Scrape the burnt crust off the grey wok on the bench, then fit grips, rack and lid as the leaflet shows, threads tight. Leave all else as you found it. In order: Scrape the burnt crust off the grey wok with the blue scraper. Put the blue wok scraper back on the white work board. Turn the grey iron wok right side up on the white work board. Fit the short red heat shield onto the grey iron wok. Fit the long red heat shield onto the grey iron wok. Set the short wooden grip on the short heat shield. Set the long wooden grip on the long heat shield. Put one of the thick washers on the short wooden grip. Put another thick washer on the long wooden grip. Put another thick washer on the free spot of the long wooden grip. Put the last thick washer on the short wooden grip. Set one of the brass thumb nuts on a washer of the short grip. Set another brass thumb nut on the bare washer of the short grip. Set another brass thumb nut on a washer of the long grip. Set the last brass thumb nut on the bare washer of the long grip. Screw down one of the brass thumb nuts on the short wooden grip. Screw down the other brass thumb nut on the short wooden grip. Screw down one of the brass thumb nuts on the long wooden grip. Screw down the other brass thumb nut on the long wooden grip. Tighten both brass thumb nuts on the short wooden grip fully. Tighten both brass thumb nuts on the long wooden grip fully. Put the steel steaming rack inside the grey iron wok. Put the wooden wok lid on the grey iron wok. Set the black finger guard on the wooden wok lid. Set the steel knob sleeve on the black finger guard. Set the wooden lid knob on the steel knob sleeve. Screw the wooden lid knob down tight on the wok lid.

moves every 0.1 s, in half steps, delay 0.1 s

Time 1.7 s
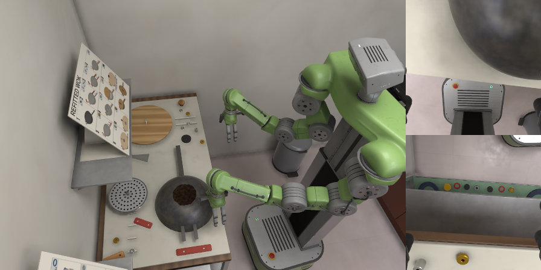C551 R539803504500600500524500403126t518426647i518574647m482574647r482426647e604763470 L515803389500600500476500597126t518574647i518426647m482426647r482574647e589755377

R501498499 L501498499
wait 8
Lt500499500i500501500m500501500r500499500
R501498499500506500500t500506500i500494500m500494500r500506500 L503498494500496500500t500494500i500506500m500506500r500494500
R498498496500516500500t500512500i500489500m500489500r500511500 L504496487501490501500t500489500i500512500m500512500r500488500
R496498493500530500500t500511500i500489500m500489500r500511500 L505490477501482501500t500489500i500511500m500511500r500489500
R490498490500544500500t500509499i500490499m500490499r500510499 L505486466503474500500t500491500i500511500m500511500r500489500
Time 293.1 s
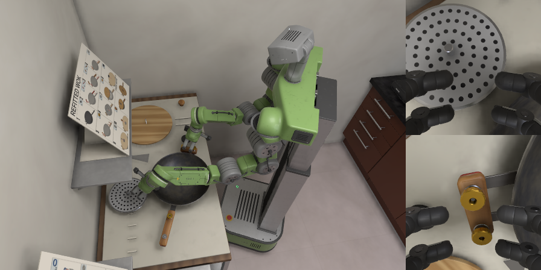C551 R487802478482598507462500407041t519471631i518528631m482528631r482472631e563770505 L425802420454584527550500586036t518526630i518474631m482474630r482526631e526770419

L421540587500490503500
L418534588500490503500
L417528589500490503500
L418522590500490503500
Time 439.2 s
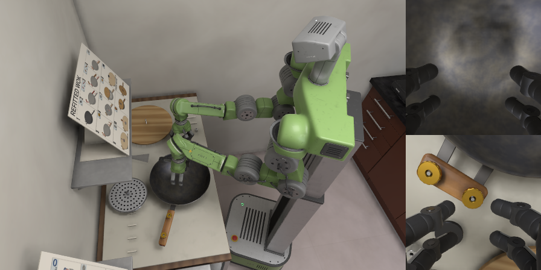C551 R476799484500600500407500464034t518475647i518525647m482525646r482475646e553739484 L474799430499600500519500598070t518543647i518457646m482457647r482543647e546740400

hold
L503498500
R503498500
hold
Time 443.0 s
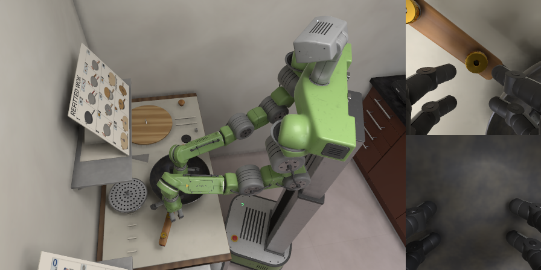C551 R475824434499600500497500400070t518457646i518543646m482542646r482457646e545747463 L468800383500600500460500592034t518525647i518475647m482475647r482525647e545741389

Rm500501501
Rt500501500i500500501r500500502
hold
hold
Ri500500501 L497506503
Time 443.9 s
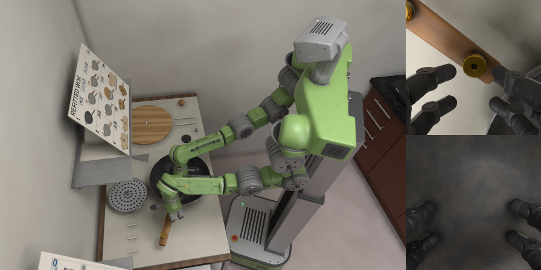C551 R475824434499600500496500400070t518457646i518543646m482542646r482456646e545747463 L468803384500600500460500592034t518525647i518475647m482475647r482525647e544742389

L497514503t500496500i500503500m500504500r500497500
Rr500502502 L499508501t500491500i500509500m500509500r500491500
Lt500488500i500512500m500512500r500488500
Rm500501500 Lt500496499i500504499m500505499r500496499
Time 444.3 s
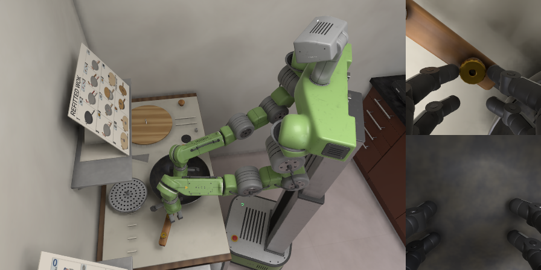C551 R475824434499600500496500400070t518457646i518543647m482544647r482457647e545747463 L467805384500600500460500592023t518519647i518480647m482480647r482520647e544743389

Lt500494497i500510496m500509496r500492496
Lt500489494i500517492m500514493r500487493
Ri500501501 Lt500487494i500520491m500515493r500485493
Rm500500499r500502501 Lt500486494i500520492m500511495r500489496
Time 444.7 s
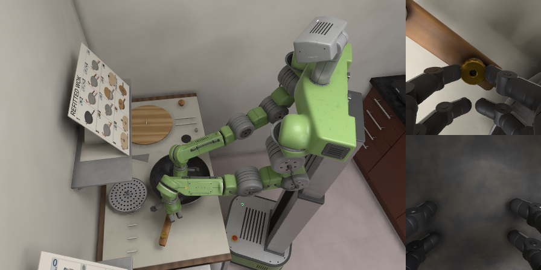C551 R475824434499600500496500400070t518457646i518543647m482544647r482457647e545747463 L467806384500600500460500592018t518517646i518482646m482494642r482508642e544744389

hold
Lm500507497
Rm500499500 Lt500486495
Ri500501500
hold
L500500500500502500500
Rr500502501 L500500500500506500500
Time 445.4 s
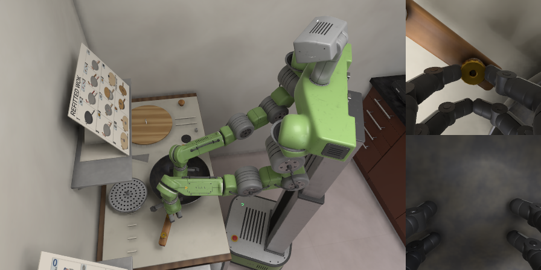C551 R475824434499600500496500400070t518457646i518543646m482543646r482457647e545747463 L467806384500600500460500592018t518516646i518482646m482494642r482506642e544743389

L500500497500528500500
L501500493500554500500
Ri500500501 L501500487500584500500
L498500484500606500500
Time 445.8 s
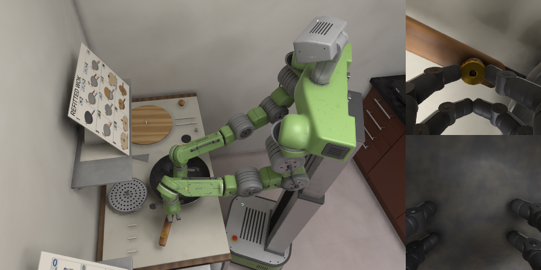C551 R475824434499600500496500400070t518457646i518543646m482543646r482457646e545747463 L468806383500600500485500599018t518516646i518482646m482494642r482506642e544744389

L494500483500618500500
R507526504 L491500486500620500500
L487500488500620500500
Ri500500502 L486500489500620500500
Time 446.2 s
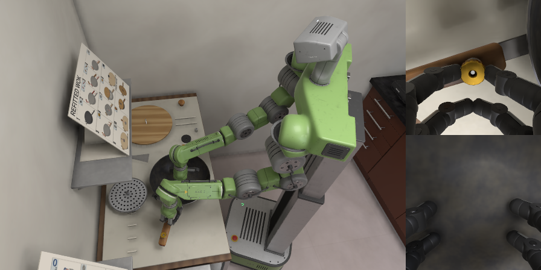C551 R475824434499600500496500400070t518457646i518543646m482543646r482456646e545747463 L467806379500600500562500578018t518516646i518482646m482494642r482506642e543747388

Rr500503501 L483500492500620500500
L480500498500618500500
L482500502500618500500
L480500506500620500500
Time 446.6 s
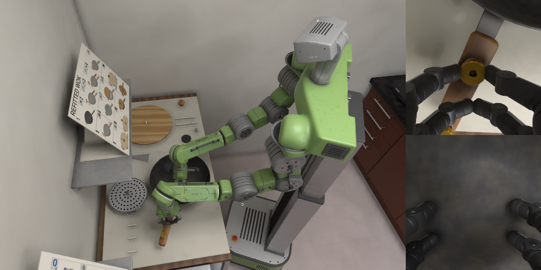C551 R475824434499600500496499400070t518457646i518543647m482543646r482456646e545747463 L463806378500600500600500496018t518516646i518482646m482494642r482506642e539750387

Rr500504501 L482500510500620500500
Ri500501501 L485500513500620500500
L486500517500620500500
L489500520500620500500
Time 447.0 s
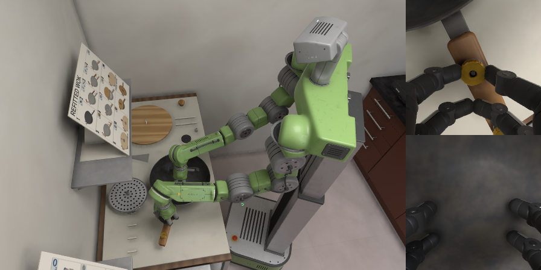C551 R475824434499600500496500400070t518457646i518543646m482543646r482456646e545747463 L460806379500600500571500430018t518516647i518482646m482494642r482506642e536752387

L494500521501618499500
Ri500501502r500504502 L496500521501620499500
L501500523500620500500
Rr500505502 L505500521500620500500
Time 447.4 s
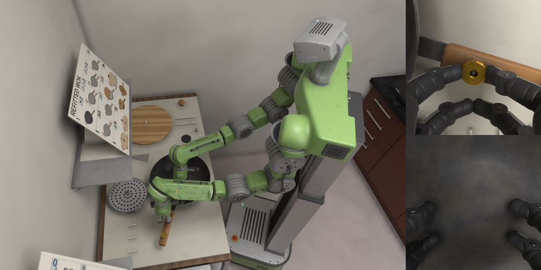C551 R475824434499600500497500400070t518457646i518543647m482543646r482456646e545747463 L458806382500600500495500400018t518517647i518483646m482494642r482506642e534755388

L509502520501618499500
R507526504 L512500517501618499500
Ri500501501 L515500514500618500500
Rr500504501 L517502511500616500500t500489496i500515495m500506498r500495498
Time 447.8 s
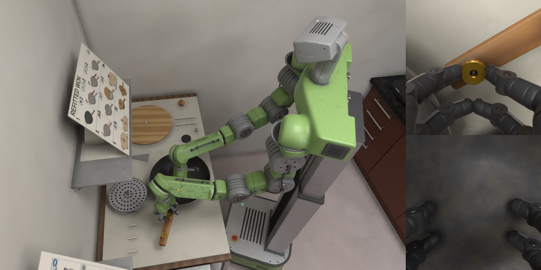C551 R475824434499600500497500400070t518457646i518543647m482543646r482457647e545747463 L460806386500600500423500437018t518517647i518483646m482494642r482506642e535758389

L516500507500602500500t500496498i500505498m500502499r500498499
L513500504500580500500t500501500i500499500m500499500r500501500
L506500503499544499500t500501500i500499500m500499500r500501500
L501500501500512497500t500501500i500498500m500498500r500502500
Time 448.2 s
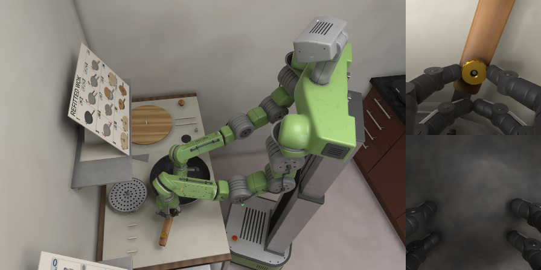C551 R475824434499600500497500400070t518457646i518544647m482543646r482457647e545747463 L463806387499600500400499497021t518519647i518482646m482493643r482507642e538761389

L496502502501474499500t500501500i500498500m500498500r500502500
L490502499500444500500t500504500i500495500m500493501r500507501
L487500496500412500500t500504499i500497500m500490502r500510502
L484500493500392500500t500502499m500490503r500510503
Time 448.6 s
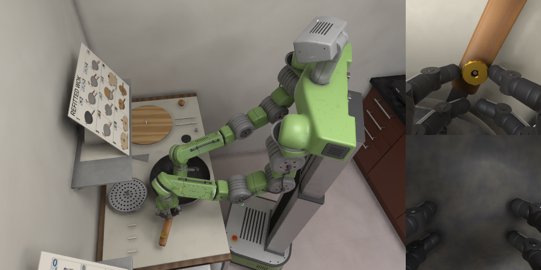C551 R475824434499600500497500400070t518457646i518544647m482543646r482457647e545747463 L462806386500600500406500465029t518523647i518478647m482487644r482514643e536760389

Ri500500501 L484500491500382500500m500492503r500508503
Ri500500501 L484500488500382500500m500495502
Ri500500501r500503500 L490500485500382500500m500497501r500503501
Ri500499500 L494500483499382499500
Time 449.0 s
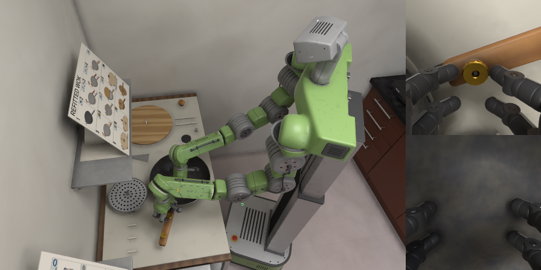C551 R475824434499600500497500400070t518457646i518543647m482543646r482457647e545747463 L459806384500600500463500407030t518523646i518477647m482479646r482521646e535755388

R507524504i500499500 L498500484499380499500
Ri500500501r500504501 L499500483500380500500m500499500
R507524504 L505502483499380501500
L509500484499382501500
